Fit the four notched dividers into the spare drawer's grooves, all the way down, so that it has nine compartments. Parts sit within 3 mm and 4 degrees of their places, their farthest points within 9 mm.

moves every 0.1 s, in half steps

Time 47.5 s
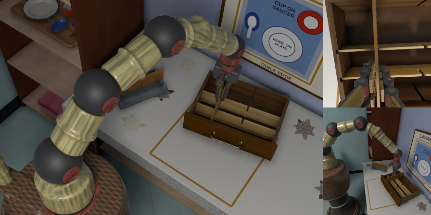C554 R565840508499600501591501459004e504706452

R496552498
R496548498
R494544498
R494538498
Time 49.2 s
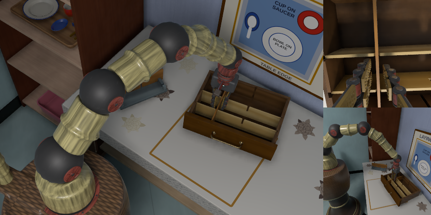C554 R565854508499600500591501459022e507713454

hold
R498486500
R498472498500500500528
R494450500
R484436501500502500500
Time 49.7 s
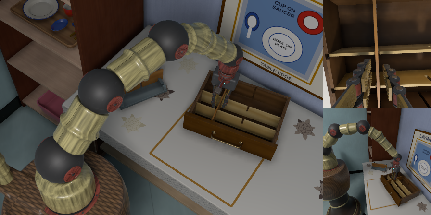C554 R564849508499600500591501459022e506710453

R460426508498506500500
R438428511498512500500
R417436516498518500500
R403446518500520500500
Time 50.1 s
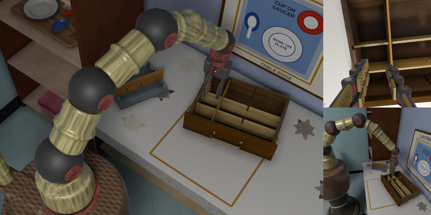C554 R554835510500600499588500452037e496698452

R397452520500520500500
R395458520500522500500
R395460522500522502500
R395462520500522502500
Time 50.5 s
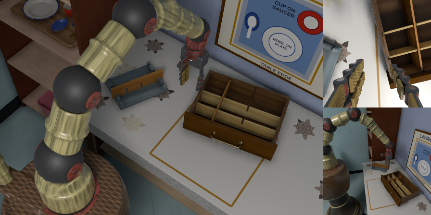C554 R532827514501600500579499439050e483687451

R395464520500522502500
R393466519500524502500
R393468521500524502500
R391472521500522502500
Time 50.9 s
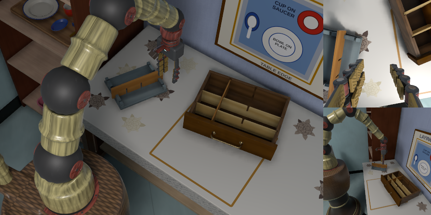C554 R511820519501600500568499427050e470680450

R391478521500522504500
R393486521500522504500
R395500520500520502500
R399518518500520502500
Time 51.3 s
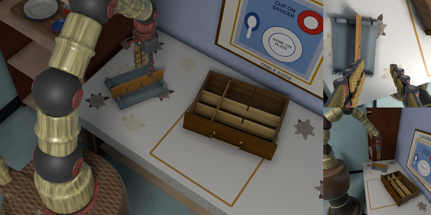C554 R488817523500600500556499417050e459677451

R413540516500516502500
R432560511500512502500
R456568508502508502500
R476564501
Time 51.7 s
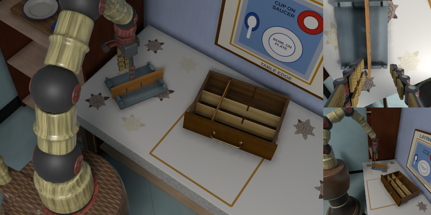C554 R473829526500600499548499412050e454682457

R492546498502502500500
R498526496
R500510498
hold
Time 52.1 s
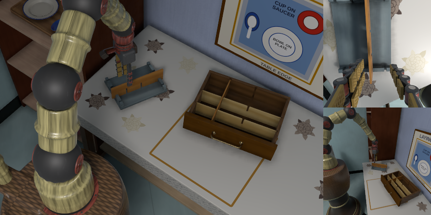C554 R472836526500600500547500412050e454686461

hold
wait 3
R504496496
hold
R504496496
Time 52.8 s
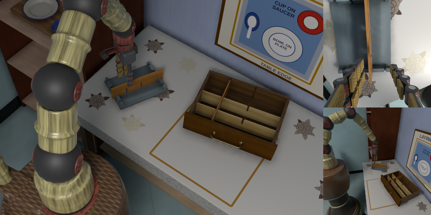C554 R472836526500600500547500412050e454686461

hold
hold
R504502502500500500470
R508508508
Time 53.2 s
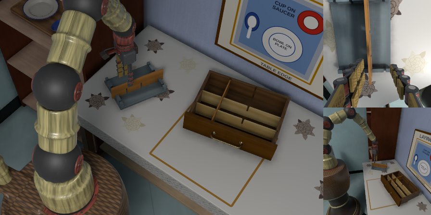C554 R472836526500600500547500412050e455686461

R515518519
R521526527
R523532529
R521532529500502500500
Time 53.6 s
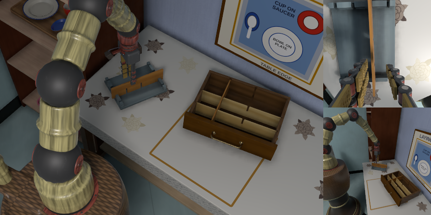C554 R476842532500600499547499412031e457692466

R515532521
R510530510
R506528502
R502524498
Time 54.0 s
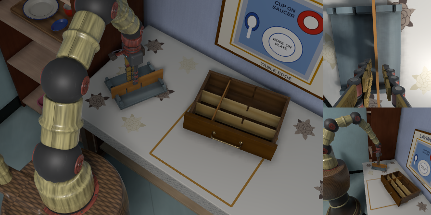C554 R479849535500600499546499411020e459698471

R500518498
R500510498
hold
hold
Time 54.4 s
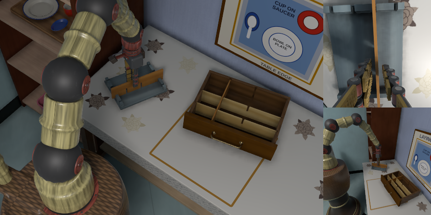C554 R478852535500600499546499411020e460700472

R502496496500500500480
hold
hold
hold
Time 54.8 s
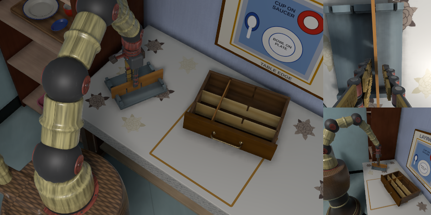C554 R479852535500600499546499411020e460700472

R500496498
hold
R500496498
hold
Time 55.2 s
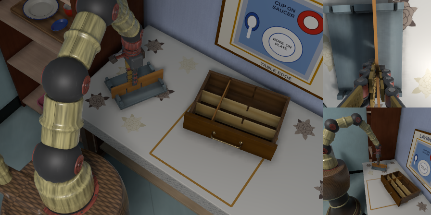C554 R479852535500600499546499411005e460700472

hold
hold
hold
hold
